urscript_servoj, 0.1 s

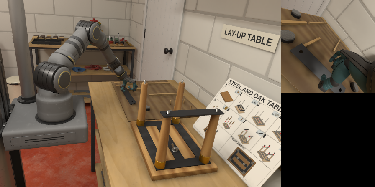R joints -51 50 0 85 -58 33 96, 458 378 41, 0 0 -100, 100 3 0, 29, tips 13 10 91, 13 68 92, 5 36 62. Torso joints 582. Base. Camera 125 -794 571, 30 86 -40, 95 -29 9
servoj([-0.8895, 0.8735, 0.0010, 1.4835, -1.0084, 0.5743, 1.6788])
rq_move(162)
set_thumb([0.013, 0.010, 0.091])
set_index([0.013, 0.068, 0.092])
set_middle([0.005, 0.036, 0.062])
set_torso([0.582])
set_base([0.000, 0.000, 0.0000])

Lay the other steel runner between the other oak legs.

servoj([-0.9046, 0.9025, -0.0068, 1.4675, -1.0158, 0.5702, 1.7014])
rq_move(161)
set_base([0.000, 0.000, 0.0001])
